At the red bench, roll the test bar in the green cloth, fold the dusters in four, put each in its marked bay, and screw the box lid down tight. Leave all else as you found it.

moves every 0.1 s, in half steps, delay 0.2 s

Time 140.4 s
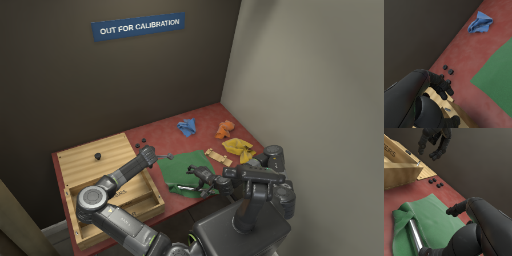C544 R527774435473592528441461571081t540503622i523598627m506602625r490540566l479539560e623732445 L470757447496600507513508401037t515479624i524427626m506427626r490460566l479461560e435695352

hold
R516492523495496493500t492500501i501505498m500498500 L522504491499502498500t500499501i500502500m500501500
R532486550491490489500t475508502i501499498m500493500 L546512485497504499500t500497500m500502499r500500499
R544482564490488487500t477514502i500494499m500487500e581434487 L560516483496506500500t500491499i499505499m500505499r500499498l500500498
R546482563490488487500t485514501i500493499m500487500 L560516483496506500500t500499500i499500500m500501500r500499500l500501500
R543482562490488487500t496511500i500491499m500488500 L558514482497504497500i500499500r500500501l500500501
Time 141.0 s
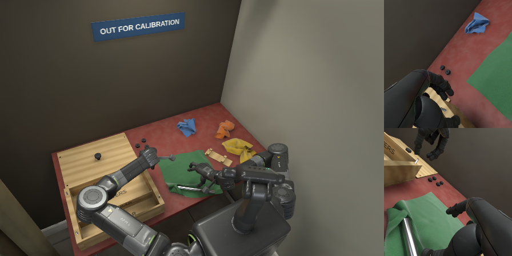C544 R530772440476594524437466570079t530505623i524599626m506599625r490540566l479539560e629726445 L474758445497600507512507401035t515478625i524429625m506428625r490460566l479461560e436695353

R540482564488488488500t499509500i500489500m500488500 L555516481497504497500l500500501
R536484565490490487500t500502500i500488500m500488500 L556516483497506497500m500499500
R534486566491490489500t500501500i500488500m500488500 L558516482497506499500e515502526
R531492567491492489500t500501500i500488500m500495500 L558516482497504499500e518500527
R527494569491492489500i500495500m500495500 L558514482497504499500
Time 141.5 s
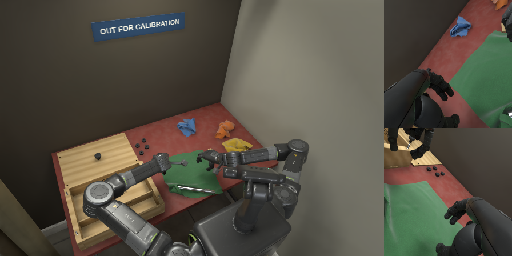C544 R542769457486598513426481565044t515522624i524583625m506579625r490540566l479539560e645714440 L489763441498600503507503400033t515477625i524429625m506429625r490460566l478461560e439697358

R525496570491492489500t500503500i500495500m500497500 L556516483497506497500
R523498571491492489500t500503499 L554520484497506497500
R522496569493494488500t501515497i499492499m500493498r500501498l500500498 L554520484497506499500
R520496563494494490500t500502500i500498500m500499500r500501500l500500499 L555520486500508500500
R513496540495496493500t501509498i500495499m500495499r500500498l500500499 L555520486500508500500
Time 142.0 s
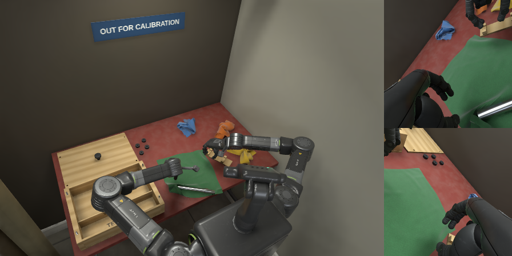C544 R549768475495600504421494560031t515524624i524571625m506570625r490540566l479539560e646708439 L504768437500600500503500400033t515477625i524429625m506429625r490460566l478461560e444699365

R505496513t499493501i501502500m500503501r500500501l500500501 L555522488500510500500e526512530
Re498496501 L557522487500510500500e528512531
L555522488500508500500e528516530
Rt500497501 L555520488500508500500e532518530
L552528489500508500500e529522527
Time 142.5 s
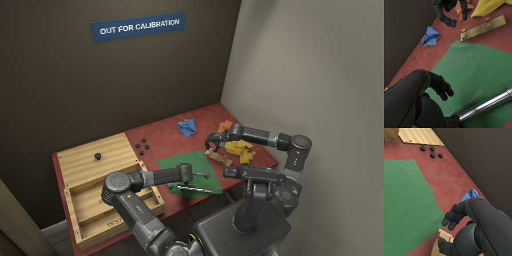C544 R553768484500600499419501558025t515527623i524568625m506568625r490540566l479539559e644707441 L518774434500600500495500400033t515477625i524429625m506429625r490460566l478461560e450703373

L536536492e524528520
L521546493e517532515
L507530497502502499500e509522507
L501510497e503510501
R499496498 Le500502500
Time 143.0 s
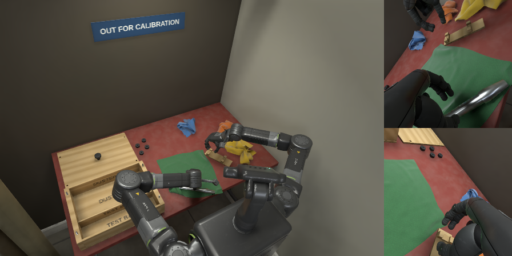C544 R553768484500600500419500558029t515524624i524569625m506569625r490540566l479539559e644707441 L530783432500600500490499401033t515477625i524429625m506429625r490460566l478461560e457709379

hold
hold
L499506498
L499516498
L500522496
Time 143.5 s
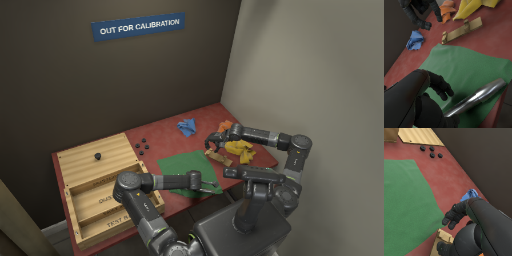C544 R552768484500600500419500558029t515524624i524569625m506569625r490540566l479539559e644707441 L530784432500600500489500401033t515477625i524429625m506429625r490460566l478461560e457711379

L500520496
L500520496500500500500
L500518496
L501510497
L499502498
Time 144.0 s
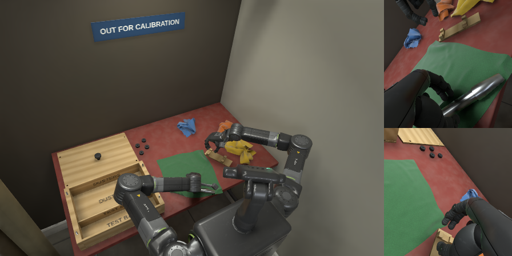C544 R552767484500600500419500558029t515524624i524569625m506569625r490540566l479539559e644707441 L530790432500600500489500401033t515477625i524429625m506429625r490460566l478461560e457715379

hold
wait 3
L497498497
hold
hold
L498498496
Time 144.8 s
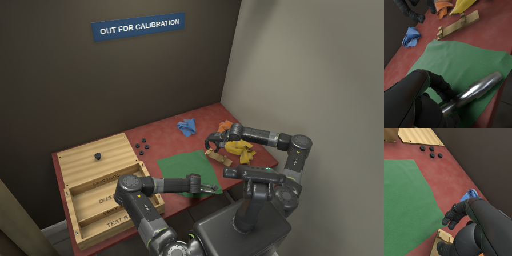C544 R552768484500600500419500558029t515524624i524569625m506569625r490540566l479539559e644707441 L530791432500600500489500401033t515477625i524429625m506429625r490460566l478461560e458716379

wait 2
L501498497t500494500i500505500m500505500
L502498499500498500500t500489500i500511500m500511500
L502498499t500496499i500501500m500501500
Lt501489497i499505499m500505498r500500498l501500498
Lt502480493i499509497m499509496r500500497
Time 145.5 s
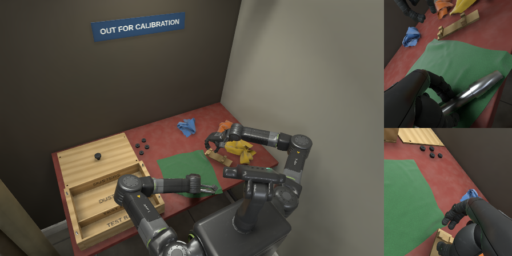C544 R552767484500600500419500558029t515524624i524569625m506569625r490540566l479539559e644707441 L530791432500600500490500401023t515472625i524434625m506434625r490460566l478461560e458716379

Lt502476493i498513497m499512496r500500497l501500497
Lt502478493r500500497
Lr500500497l501500497
Lm500511496r500500497
Lr500500497l500500498
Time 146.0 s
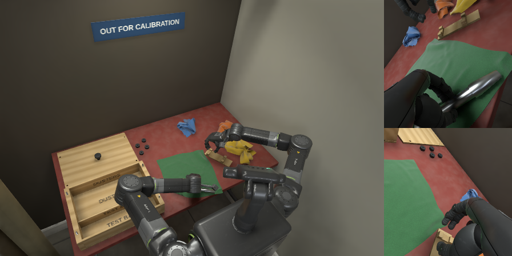C544 R552767484500600500419500558029t515524624i524569625m506569625r490540566l479539559e644707441 L530791432500600500490500401016t515467624i523436625m506436625r490460563l479461557e458716379

Lr500500497l500500498
hold
L499496498r500499498l500499498
L498492501499502498500
L497486503
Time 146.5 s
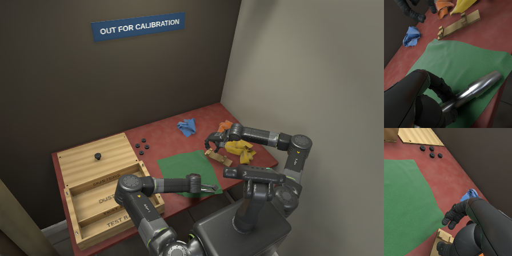C544 R552768484500600500419500558029t515524624i524569625m506569625r490540566l479539559e644707441 L530791432500600500490500401016t515467624i523436626m507436625r491460559l479461553e458716379

L496478506t502478492i499512496m499512496r499499499l500499499
L495470509
L494466511
L492460512t502477492r500499499l500499499e503468503
L492456512
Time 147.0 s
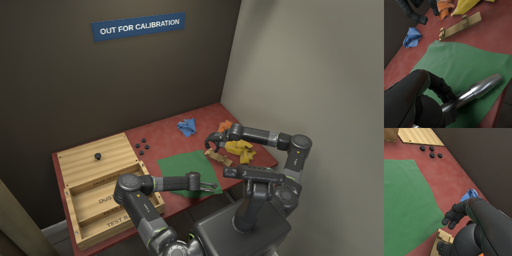C544 R552768484500600500419500558029t515524624i524569625m506569625r490540566l479539559e644707441 L529788434500600499489499401016t515468624i524436625m506436626r490459557l478459551e457714379

L493466509
L496492500t501492497i499504499r500499500
Lt499514505i501494502m501495503r500500502l501501502
L498500496t499511504i501495502m501496503r500502510l501503509
L499498498t499512504i501498502m500496503
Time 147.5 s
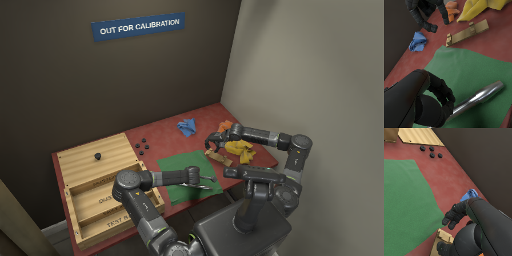C544 R552767484500600500419500558029t515524624i524569625m506569625r490540566l479539559e644707441 L528781437501600500489500401000t516452620i523444623m506446622r490458556l478458551e456708378

Lm500498501
R498498496t500498500i500503500m500502500 Lt500505501i500499500m500497500
R487506499t500492500i500508500m500508500 Lt500508500i500493500m500492500
R473518503t500487500i500513500m500513500 Lt500511500i500489500m500490500
R463524505t500487500i500512500m500512500 Li500492500m500492500
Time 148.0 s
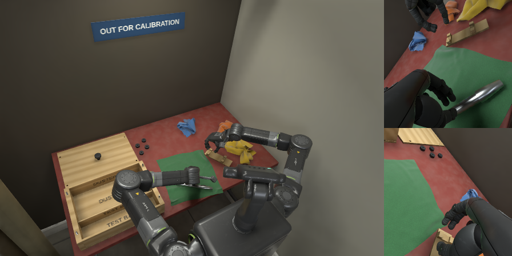C544 R552768484500600500419500558030t515524624i524569625m506570625r490540566l479539559e644707441 L528781437501600500489500401010t515466625i524440626m506440626r490460566l479461559e456708378

R461524506
R463522505 L499504498
R465522504 L501512497500502500500
R464522502 L502516499501504502500
R465522504 L500518500
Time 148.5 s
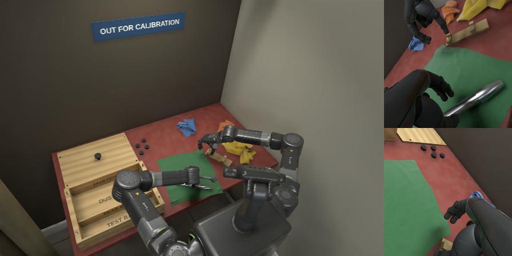C544 R544774486500600499419500558059t515510624i524584625m507584625r490540566l479539559e636709445 L528782437501600499489500401031t515476625i524430625m506430625r490460566l479461559e457709379

R465522504 L500518500
R463522505 L499518498
R463524505 L499518498502500499500
R463522505 L499518498
R465524504 L499518498
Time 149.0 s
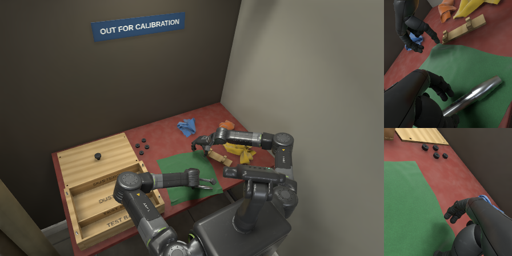C544 R535780488500600499419501558060t515509624i524584625m507584625r490540566l479539559e626713448 L528787437500600500487500401031t515477625i524430625m506430625r490460566l479461559e457712379

R467522503 L501516497
R477514501e474504505 L500510496
hold
hold
hold
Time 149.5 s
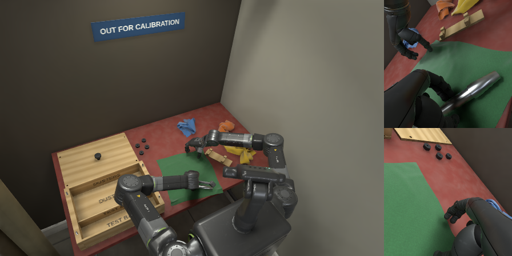C544 R526787489500600499419500558060t515509624i524584625m507584625r490540566l479539559e617716450 L528792437500600500487500401031t515477625i524430625m506430625r490460566l479461559e458716379

hold
Lt500493500i500505500m500505500
L498498501i500511500m500511500
Lt500493500m500511500
Lt500495500m500506500
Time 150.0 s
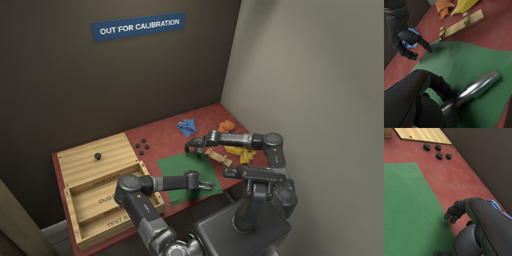C544 R526786489500600500419500558060t515509624i524584625m507584625r490540566l479539559e617715450 L528792437500600500487500401026t515473625i524433626m506433626r490460566l479461559e458716379

Lt501492498i499502499m500502499
L500498496t502480493i498507497m499506496r500500498l500499498
Lt503471488i498513495m499512493r500500497l501500497
Lt504471488i498515494m499514493l501500497
Li498516494m499515493r500500497l501500497
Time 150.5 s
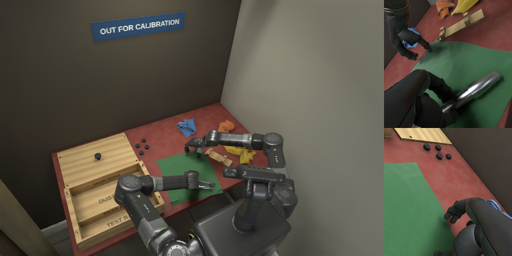C544 R526787489500600500419500558060t515509624i524584625m507584625r490540566l479539559e617715450 L528792437500600500487500401016t515469624i523438626m506438626r490460565l479461558e458716379

Lr500500497
Lt503472488l500500498
Lr500500497l500500498
hold
L501494497r500499497l500499498
hold
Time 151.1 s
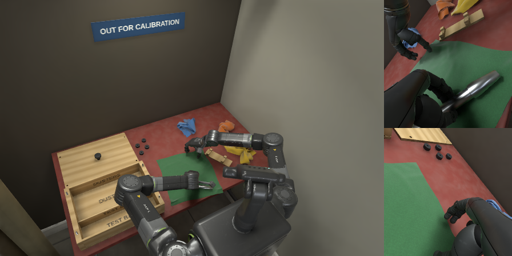C544 R526786489500600500419500558060t515509624i524584625m507584625r490540566l479539559e617715450 L528792437500600500487500401015t515468624i524438625m505438625r490460560l479461554e458716379

hold
Lr499499499l500499499
L499494498
hold
R499498498 L499492498r500499499l500499499
R499502498 L499490498
R499504498 L499486498e501486502
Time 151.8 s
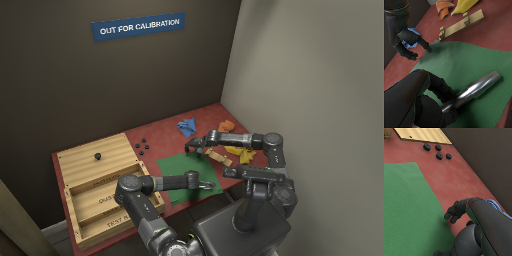C544 R526786489500600500419500558060t515509624i524584625m507584625r490540566l479539559e617715450 L528792437500600500487500401015t514468624i524438625m505438625r490458557l478459551e458716379

R500504496 L499484498
R500504496 L499484498500494500500
R500506496 L498488496500484500500
R499506498 L497486497500476500500
R498504496 L497486499500472500500
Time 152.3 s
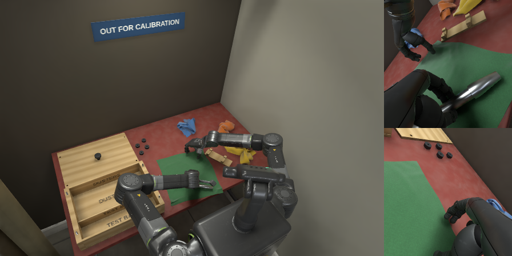C544 R527788489500600500419500558060t515509624i524584625m507584625r490540566l479539559e617716450 L528790437500600500490500400015t514468624i524438625m505438625r490458556l478458551e458714379

R498504496 L496488500500472500500
R498504496 L495492498500472500500
R499504498 L495492498500472500500e515500511
R499504498502500499500 L497490497500472500500
R498504496 L497490499500472500500
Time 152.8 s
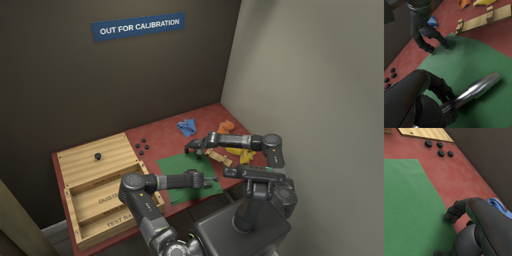C544 R526790489500600500419500558060t515509624i524584625m507584625r490540566l479539559e617717450 L527788437500600500515500401015t514468624i524438625m505438625r490458556l478458551e461716381

R500504496 L497490497500472500500
R500502496 L497492497500478500500
hold
R499498498 L499494498
hold
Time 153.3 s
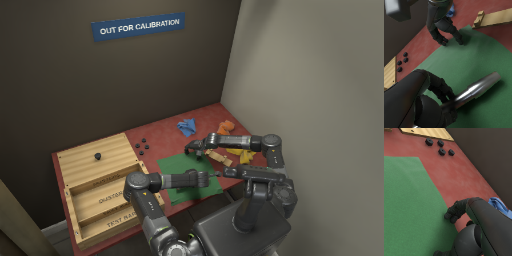C544 R527792489500600500419500558060t515509624i524584625m507584625r490540566l479539559e616718450 L526787438500600500536500407015t514468624i524438625m505438625r490458556l478458551e465717384

hold
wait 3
R500496496 L499496498
hold
R498496496
hold
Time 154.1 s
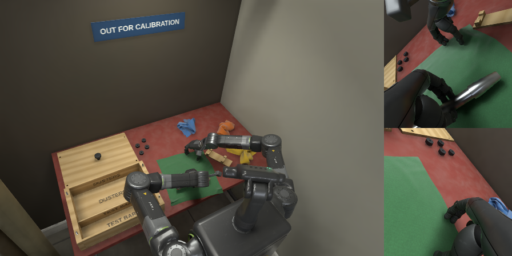C544 R526792489500600500419500558060t515509624i524584625m507584625r490540566l479539559e616718450 L526788438500600500536500407015t514468624i524438625m505438625r490458556l478458551e465718384

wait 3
R500500496
hold
R499502498
R492500501500498500500
R486502502500496500500
R482502503500494500500
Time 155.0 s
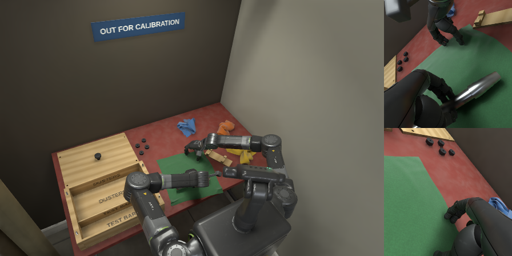C544 R526792489500600500419500558060t515509624i524584625m507584625r490540566l479539559e616718450 L526788438500600500536500407015t514468624i524438625m505438625r490458556l478458551e465718384

R482500503500494500500m500502501
R482500503500494500500 Lt502472489i497517494r500499500
R482500503500494500500
R482500503500494500500t501501500
R482500503500494500500m500503501
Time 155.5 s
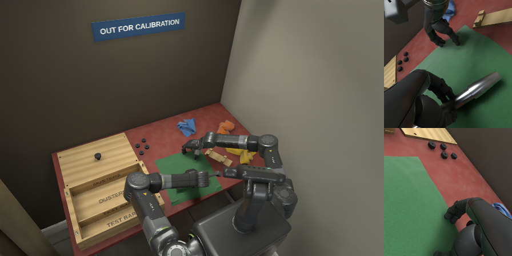C544 R522792491500600500416500554060t515509624i524584625m506583625r490540566l479539559e612719450 L526788438500600500536500407015t514468624i524438626m505438625r490457556l478458551e465718384

R482500503500494500500
R483500505500494500500t500501500
R482500503
R482500503500496500500
R482500503500494500500m500503501
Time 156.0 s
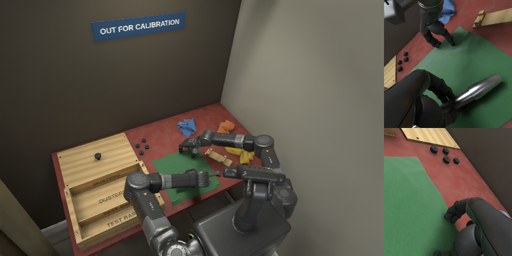C544 R518792493500600500413499550059t515509624i524584625m506584625r490540566l479539559e607720450 L526788438500600500536500407015t513469624i523439626m505438625r490457556l478458551e465718384

R484500503500494500500
R489500500
hold
Rm500502500
Lt504473489i498515494
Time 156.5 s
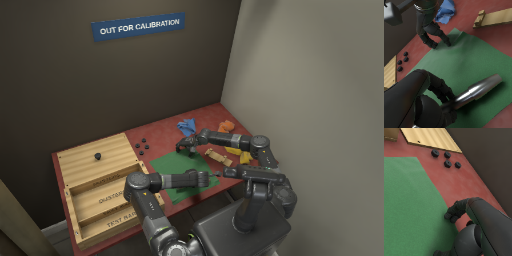C544 R514792494499600500411499546060t515510624i524584625m506585626r490540566l479539559e603721450 L526788438500600500536500407015t513469624i523439626m505438625r490457556l478458551e465718384

hold
R503484497t500506500i500494500m500495500
R507454495t500511500i500488500m500488500
R522440491500502500500t500512500i500488500m500488500 Lt504472488i498516493
R545454479499506498500t500511500i500488500m500488500
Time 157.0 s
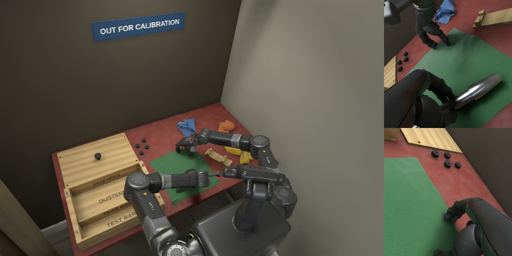C544 R514790494499600500411499546054t515513624i524581625m506583626r490540566l479539559e603721450 L526788438500600499536499407015t513469624i523439626m505438625r490457556l478458551e465718384

R566476472499508498500t500509500i500496500m500495500
R572486470500510500500t500503500i500496500m500494500e573480493
R573490472499510498500t500503500i500497500m500495500 L498494501500498500500
R570490471499508498500t500506498i499496499m500496498 L492496506500494500500
R569490469497508499500t502521493i498490497m500490496r500500497l500500498 L489498511502492499500
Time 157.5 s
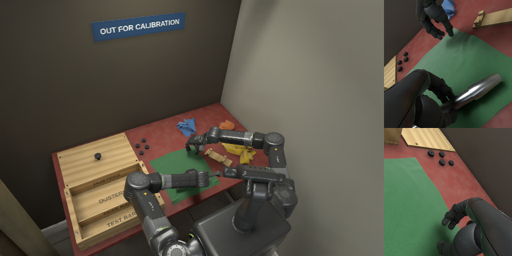C544 R528782489500600501415499552027t515526625i524568625m506568626r490540566l479539559e618715450 L527788438500600499536499407015t513469624i523439625m505438625r490457556l478458551e465718384

R570492464497510499500t500503499i500499500m500498499r500499500l501500500 L489498511502492499500
R564494456499510498500t501508498i500496500m500495499r500500498l501500499 L492498512500492500500
R552498443500508500500t499489504i501505502m500505503r500500502l500500501 L491498510500492500500
R540500435500506500500m500504502 L491498510503492501500
R533502430499504498500e543498478 L489498511503492501500e509498505
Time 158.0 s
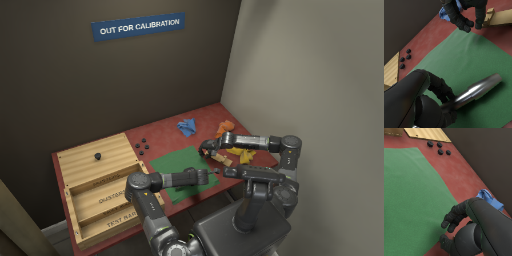C544 R545781480500600500419500559008t516538622i523561624m506561623r490540565l479539559e636713444 L524789441500600499542499409015t513469624i523439625m505438625r490457556l478458551e466719384

R533504428499504498500e538496477 L490498513500492500500e509496505
R533504428500506500500 L490496513500492500500e509498505
R532504426500506500500 L495496509e505504502
R532504426500506500500 L497496503502498499500e506500504
R525502442
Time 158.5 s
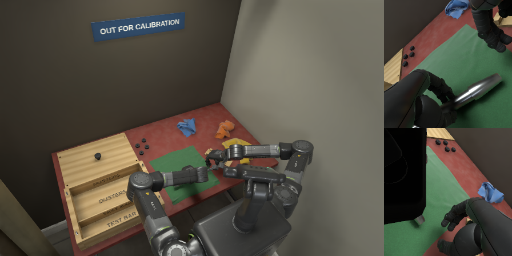C544 R555782462500600500422500563022t515529625i524565625m506565625r490540566l478539559e648713438 L522790445500600500549500413015t513469624i523439625m505439625r490457556l478458551e467719385

R513500469499502498500
hold
hold
hold
hold
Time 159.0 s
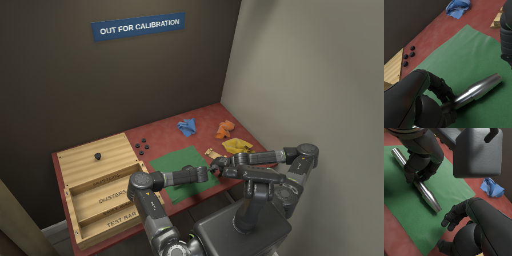C544 R559783453501600500424501565022t515528625i524565625m506565625r490540566l478539559e654714434 L522790445500600501549501413015t513469624i523439625m505439625r490457556l478458551e468719385

L500496496
hold
L498498496
L499498498
L499500498
L501500497
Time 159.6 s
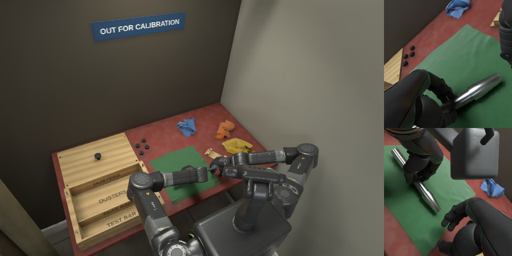C544 R559783453501600500424501565022t515528625i524565625m506565625r490540566l478539559e654714434 L522790445500600501549501413015t513469624i523439625m505439625r490457556l478458551e468719385

hold
L499498498
L499498498
L499500498
L499500498t505471488
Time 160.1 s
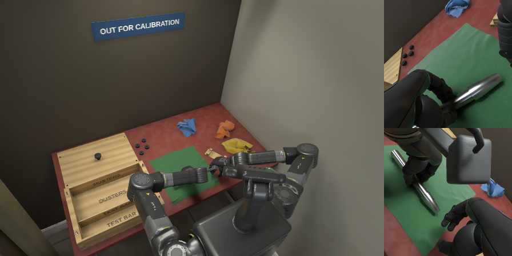C544 R559783453501600500424501565022t515528625i524565625m506565625r490540566l478539559e654714434 L522791445500600501549501413015t513469624i523439625m505439625r490457556l478458551e468720385

L498500496
hold
L499494498
L499494498
hold
hold
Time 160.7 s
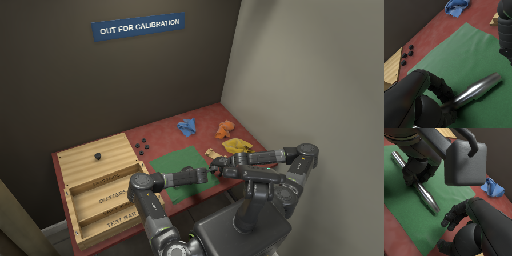C544 R559783453501600500424501565022t515528625i524565625m506565625r490540566l478539559e654714434 L522792445500600501549501413015t514469624i523439625m505439625r490457556l478458551e468721385

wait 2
L500500496t503482494i498510497m500509496
Lt500497499i500502499m500502499
Lt500501500i500499500m500499500
Lt500501500i500499500m500498500
Lt500501500i500498500m500498500
